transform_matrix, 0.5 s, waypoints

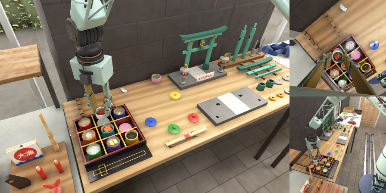R 261 -827 893, 0 0 -100, -71 70 0, 49. Base. Camera 349 -228 1468, -33 -68 -66, -90 43 1
matrix: -0.701 -0.714 -0.001 0.261 -0.714 0.701 0.000 -0.827 0.001 0.000 -1.000 0.893; gripper: 0.049
base: 0.000 0.000 0.000

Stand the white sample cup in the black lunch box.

matrix: -0.701 -0.713 -0.009 0.261 -0.713 0.701 0.000 -0.827 0.006 0.006 -1.000 0.878; gripper: 0.045
